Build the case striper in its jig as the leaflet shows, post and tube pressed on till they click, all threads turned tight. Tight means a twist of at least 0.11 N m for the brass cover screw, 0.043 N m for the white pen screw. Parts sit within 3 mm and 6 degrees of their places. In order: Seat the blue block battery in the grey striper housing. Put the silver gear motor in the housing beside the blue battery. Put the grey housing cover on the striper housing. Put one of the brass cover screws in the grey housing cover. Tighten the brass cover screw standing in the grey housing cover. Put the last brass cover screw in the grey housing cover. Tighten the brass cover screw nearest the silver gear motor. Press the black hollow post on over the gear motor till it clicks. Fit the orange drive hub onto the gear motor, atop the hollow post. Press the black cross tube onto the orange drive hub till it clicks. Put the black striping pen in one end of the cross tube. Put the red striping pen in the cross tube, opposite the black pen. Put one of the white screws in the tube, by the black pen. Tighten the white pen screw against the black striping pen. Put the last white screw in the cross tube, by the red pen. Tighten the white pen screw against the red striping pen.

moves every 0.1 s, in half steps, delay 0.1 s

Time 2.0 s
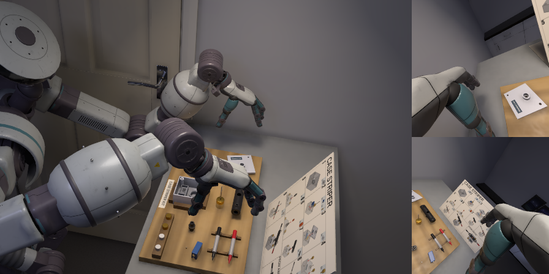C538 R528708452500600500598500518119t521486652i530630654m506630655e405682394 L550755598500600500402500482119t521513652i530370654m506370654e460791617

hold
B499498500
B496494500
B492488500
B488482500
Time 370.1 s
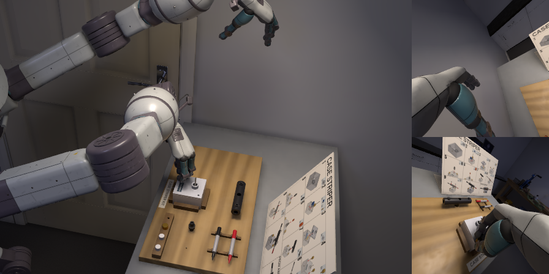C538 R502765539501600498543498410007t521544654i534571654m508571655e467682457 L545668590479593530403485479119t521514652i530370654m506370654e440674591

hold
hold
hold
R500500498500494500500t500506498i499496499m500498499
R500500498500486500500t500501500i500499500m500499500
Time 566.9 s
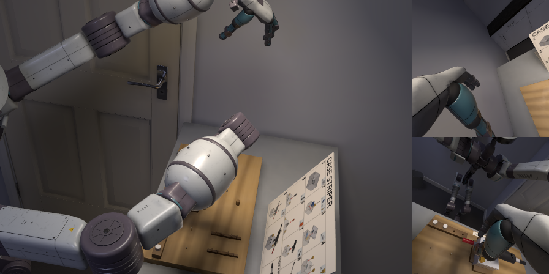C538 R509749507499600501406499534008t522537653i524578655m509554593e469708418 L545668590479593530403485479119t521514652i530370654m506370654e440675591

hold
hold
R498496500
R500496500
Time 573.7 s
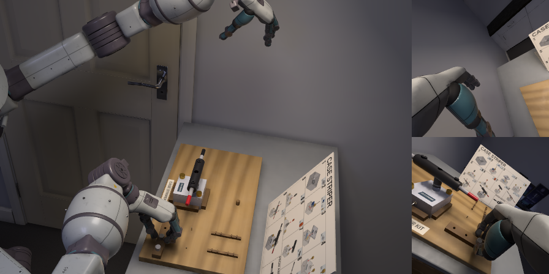C538 R490774483508600499598492481021t522537654i534578654m509579654e446710374 L545668590479593530403485479119t521514652i530370654m506370654e440675591

hold
Rt500503499i500499500m500499500
Rt500506499i500496500m500496500
R502500500t500505500m500496500
Ri500496500m500496500
Rt500498500i500496500m500496500
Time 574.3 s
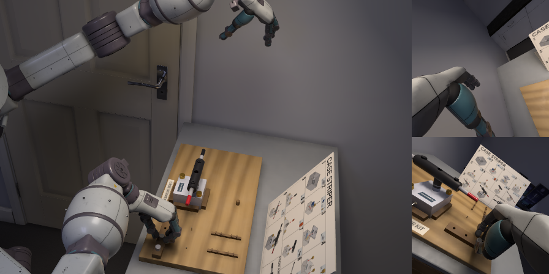C538 R490774483508600499598492481013t522542653i534575654m509575654e446710374 L545668590479593530403485479119t521514652i530370654m506370654e440675591

R500500500i500496500m500496500
Ri500496500m500495500
Ri500496500m500495500
Ri500495500m500495500
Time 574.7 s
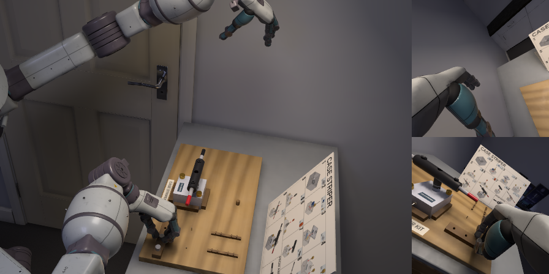C538 R490774483508600499598492481010t522540653i534571654m509570654e446710374 L545668590479593530403485479119t521514652i530370654m506370654e440675591

Ri500495500m500498500
Rt500503500i500500499
Rt500507499i499500499m500499499
Rt501510498i499499499m500497498
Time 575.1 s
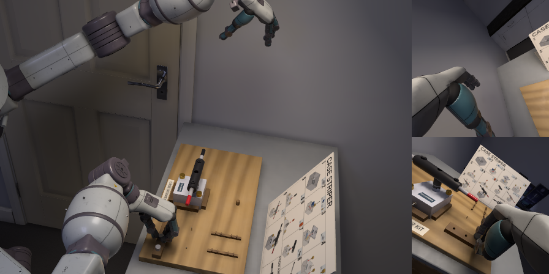C538 R490774483508600499598492481007t522539653i534567655m509567655e446710374 L545668590479593530403485479119t521514652i530370654m506370654e440675591

Ri499497499
R500496500t500509498i499494499m500494498e499490504
R500482500
R500468502
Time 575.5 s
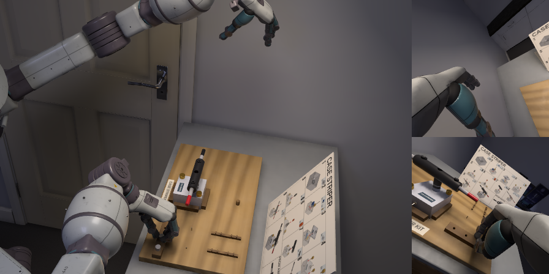C538 R490774483508600499598492481006t522542653i534568655m509568655e446710374 L545668590479593530403485479119t521514652i530370654m506370654e440675591

R501456504500498500500
R503452507500494500500
R507450516500484500500e492474499
R513450527500470502500
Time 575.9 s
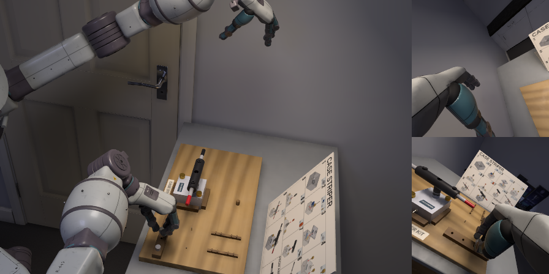C538 R490766483508600499598492483005t522541653i534567655m510567655e445706374 L545668590479593530403485479119t521514652i530370654m506370654e440675591

R519454542497456504500
R523458551497444504500
R529456562499432504500e498492500
R534458569501424504500e503496505
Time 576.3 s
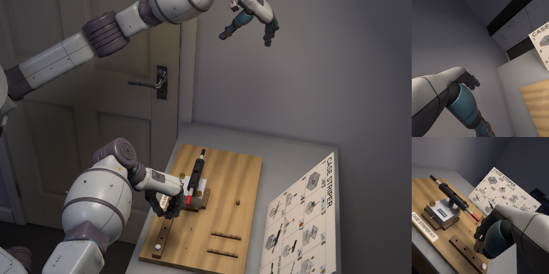C538 R494756491506600499599494512005t522541653i534567655m510567655e444703374 L545668590479593530403485479119t521514652i530370654m506370654e440675591

R535460575502418502500e513498517
R537464578502416502500
R537470578504418503500
R535476575506420503500
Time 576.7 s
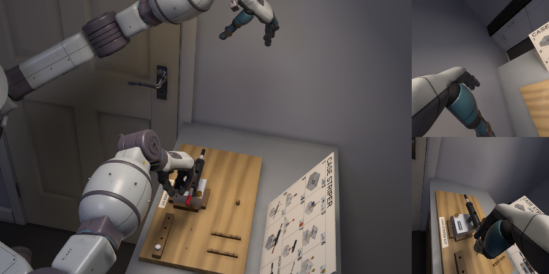C538 R500748506504600501578497563005t522541653i534567655m510567655e447702378 L545668590479593530403485479119t521514652i530370654m506370654e440674591

R535482575506420501500
R535482575504420501500e555532577
R533484573504422501500e559534590
R532484571504424501500e557532600
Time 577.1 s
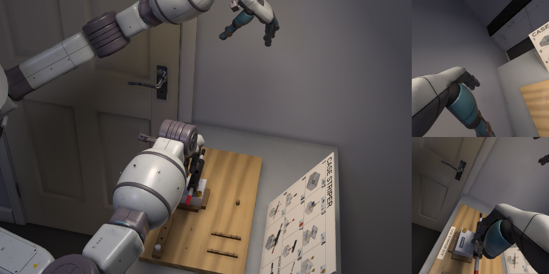C538 R508743521501600504532495595005t522541653i534567655m510567655e457707391 L545668590479593530403485479119t521514652i530370654m506370654e440675591

R529492564504432501500e551532601
R527494556504440499500e545526602
R521500542502454498500e532518583
R512506533502466498500
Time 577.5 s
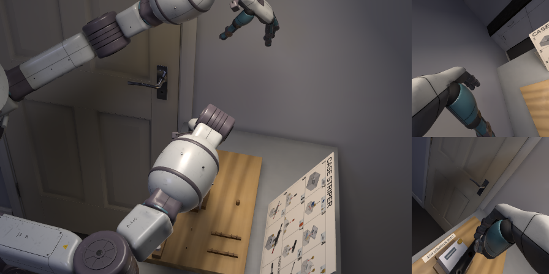C538 R514740535498600507484492598005t522541653i534567655m510567655e468713412 L545668590479593530403485479119t521514652i530370654m506370654e440674591

R507510518500480500500
R505504507
hold
hold
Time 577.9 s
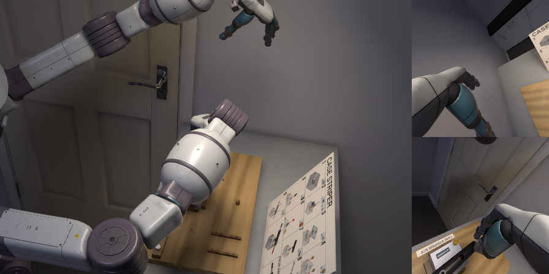C538 R516742539497600508467491594005t522541653i534567655m510567655e471715421 L545668590479593530403485479119t521514652i530370654m506370654e440674591

R498504500500502498500
R500508500501502496500
R500510500
R502510498500500498500
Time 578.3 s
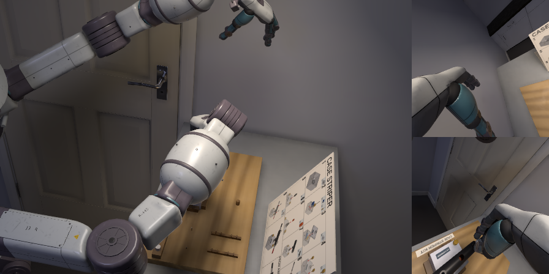C538 R515742539498600508468492594005t522541653i534567655m510567655e471715420 L545668590479593530403485479119t521514652i530370654m506370654e440674591

R500510500
R500510500
R500508500t501510497i499496498
R500508500
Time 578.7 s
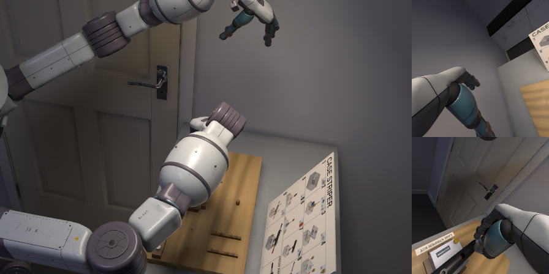C538 R516744539499600508468492594005t522541653i534567655m510567655e471716420 L545668590479593530403485479119t521514652i530370654m506370654e440674591

R500510500
R500510500
R500508500
hold
